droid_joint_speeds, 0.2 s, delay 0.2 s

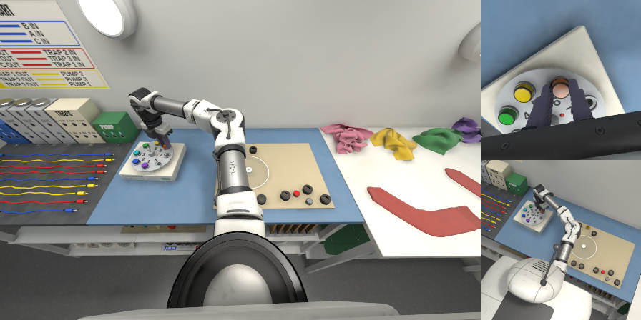R joints 3 94 -94 67 -85 88 -93, 790 325 80, 0 -1 -100, -39 -92 1, 23. Torso joints 634. Base. Head -2 50. Camera 247 -3 601, 64 -2 -76, -3 -100 0

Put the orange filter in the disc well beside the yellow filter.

[0.00, 0.00, 0.00, 0.01, -0.01, -0.01, 0.00, 0.65, 0.000, 0.000, 0.000, 0.00, 0.00, 0.00]
